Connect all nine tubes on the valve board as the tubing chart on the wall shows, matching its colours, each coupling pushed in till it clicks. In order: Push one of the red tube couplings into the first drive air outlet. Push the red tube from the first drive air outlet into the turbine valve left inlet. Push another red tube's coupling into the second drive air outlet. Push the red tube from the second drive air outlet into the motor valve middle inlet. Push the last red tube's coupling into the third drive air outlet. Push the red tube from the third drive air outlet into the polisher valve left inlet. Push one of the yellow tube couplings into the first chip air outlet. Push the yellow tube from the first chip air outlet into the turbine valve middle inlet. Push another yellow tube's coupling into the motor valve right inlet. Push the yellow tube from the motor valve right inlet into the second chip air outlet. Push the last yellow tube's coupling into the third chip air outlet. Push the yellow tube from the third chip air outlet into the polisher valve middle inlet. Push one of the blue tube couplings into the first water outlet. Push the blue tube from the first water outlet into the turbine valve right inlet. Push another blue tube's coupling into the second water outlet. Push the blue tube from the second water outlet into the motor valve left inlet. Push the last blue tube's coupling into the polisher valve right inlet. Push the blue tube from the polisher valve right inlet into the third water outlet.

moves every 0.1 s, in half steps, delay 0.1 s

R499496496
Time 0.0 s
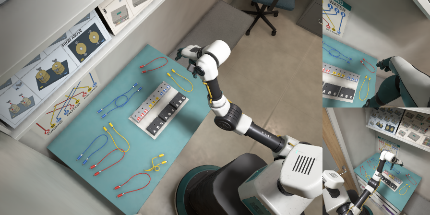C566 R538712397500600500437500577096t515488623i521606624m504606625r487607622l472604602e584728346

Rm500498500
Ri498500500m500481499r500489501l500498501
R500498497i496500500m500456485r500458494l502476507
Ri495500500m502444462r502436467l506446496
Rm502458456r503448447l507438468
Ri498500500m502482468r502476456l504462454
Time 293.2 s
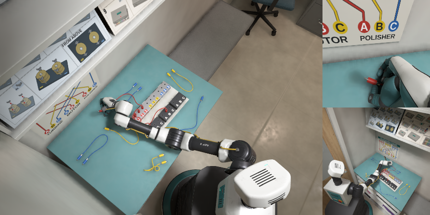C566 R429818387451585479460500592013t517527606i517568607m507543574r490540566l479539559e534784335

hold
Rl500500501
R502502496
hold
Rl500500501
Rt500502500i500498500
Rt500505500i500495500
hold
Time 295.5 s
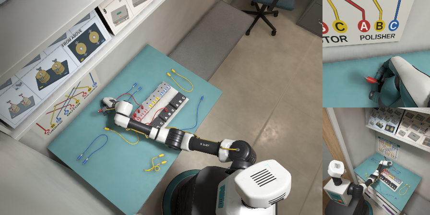C566 R430818387452585479460500592001t518532607i519554608m507543571r490540563l479539557e534784335

Rm500500497r500500497
Rt500506497i500490495m500500497r500500497l500500498
hold
R503500497t499502499i498495496m500500501r500500501l501500500
R503498497t499498500i496504498m500500505r500501504l500500502
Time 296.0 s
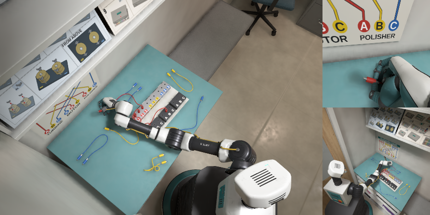C566 R429818387451585479460500592001t519533607i523554609m507543567r491540559l479540554e534784335

Rt499494499i496511498m500500506r500500504l500499505
R503496497t499494500i498513499m499500506l500499505
Rt499495500i497510500r499500502l500500505
R501492498t499499499i498504500r499500502l500500503
R501486498t500500499r500500502l499500503
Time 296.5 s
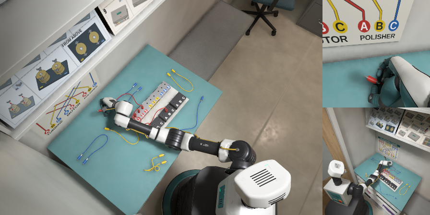C566 R430818387452585479460500592013t517527607i518567608m506543574r490540563l479539558e534784335

R501478498r500500502
R503464499l500500501
R503458499l501500499
R503468497
hold
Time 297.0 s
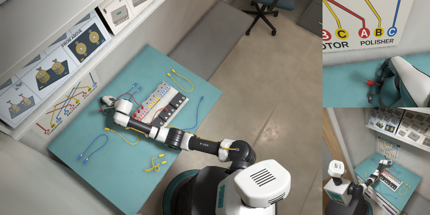C566 R430813387451585479460500592014t517527606i517568608m506543574r490540566l479539561e534783336

hold
R501492498
R501468498500500496500
R504446500498500490500
R522450506
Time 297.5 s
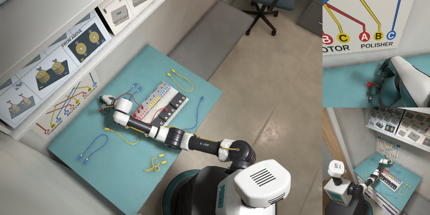C566 R430810387452585479460501592014t517527606i517568608m506543574r490540566l479539560e533782336

R541472512
R544504514500500504500
R534516511502500510500
R520516505
hold
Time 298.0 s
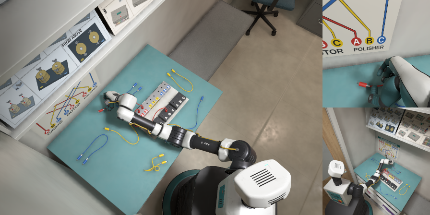C566 R437806390452585479460501592014t517527606i517568608m506543574r490540566l479539560e538787339

hold
hold
hold
R476518489502490501500
R453540478502484501500
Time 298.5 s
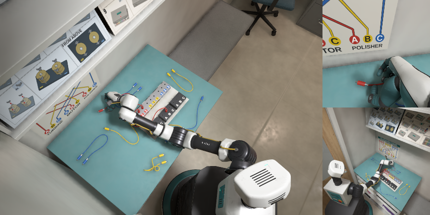C566 R437807390451585479460500592014t517527606i517568608m506543574r490540566l479539560e539788339

R452550476500486500500
R469542481
R489528491
R498516495
R501508498
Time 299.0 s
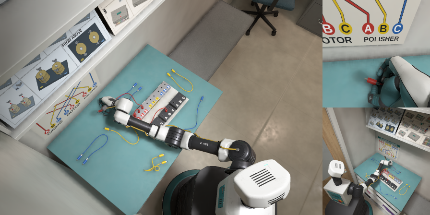C566 R429817387453585475453500588014t517527606i517568608m506543574r490540566l479539560e534783337

R501504498
R502504496
Rl500501500
hold
hold
Rt500505500i500495500
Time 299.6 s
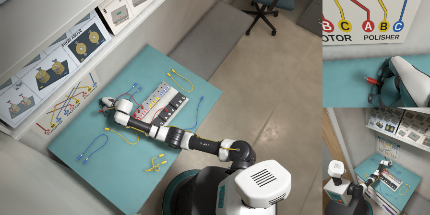C566 R429818387453585476453499588014t517527606i517568608m506543574r490540566l479539559e533782337

hold
Ri501495500
Ri501495500
Rt500501500i501495500
Rt500497500i500495500
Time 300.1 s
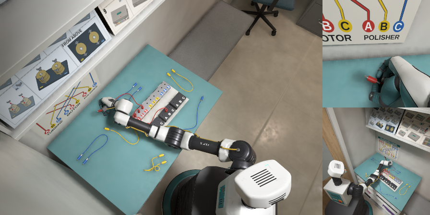C566 R429818387453585476453499588006t517532606i518561608m506543574r490540566l479539559e533782337

Rt500496500i500495500
Ri500495500
Ri501495500
Ri501495499
Ri501495499
